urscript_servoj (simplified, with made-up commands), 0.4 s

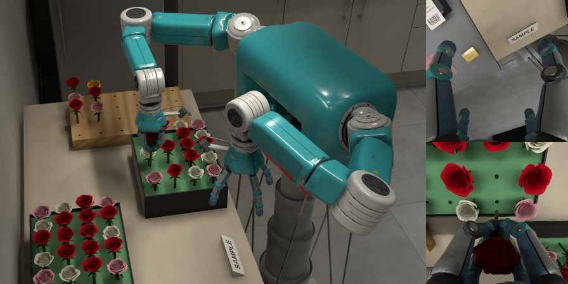R joints 73 58 -68 122 87 -89 50, 377 -196 142, 0 0 -100, 88 47 0, 1, tips 0 -7 123, 6 0 123, 0 8 122, -9 0 122. L joints 87 68 -55 123 -69 102 -13, 349 227 305, 0 0 -100, 0 -100 0, 126, tips 0 73 123, 73 0 123, 0 -73 123, -73 0 123. Torso joints 507. Base. Camera 951 1118 1259, -40 -68 -61, -87 49 3
right: servoj([1.2679, 1.0069, -1.1896, 2.1227, 1.5139, -1.5466, 0.8739])
right: rq_move(253)
right: set_thumb([0.000, -0.007, 0.123])
right: set_index([0.006, 0.000, 0.123])
right: set_middle([0.000, 0.008, 0.122])
right: set_ring([-0.009, 0.000, 0.122])
left: servoj([1.5138, 1.1928, -0.9522, 2.1388, -1.1967, 1.7751, -0.2333])
left: rq_move(0)
left: set_thumb([0.000, 0.073, 0.123])
left: set_index([0.073, 0.000, 0.123])
left: set_middle([0.000, -0.073, 0.123])
left: set_ring([-0.073, 0.000, 0.123])
set_torso([0.507])
set_base([0.000, 0.000, 0.0000])

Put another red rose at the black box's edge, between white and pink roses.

right: servoj([1.2543, 1.0010, -1.1980, 2.1198, 1.4939, -1.5347, 0.8730])
right: rq_move(255)
right: set_thumb([0.000, 0.006, 0.116])
right: set_index([-0.011, 0.000, 0.112])
right: set_middle([0.000, -0.008, 0.113])
right: set_ring([0.007, -0.001, 0.113])
set_base([0.000, 0.000, 0.0004])
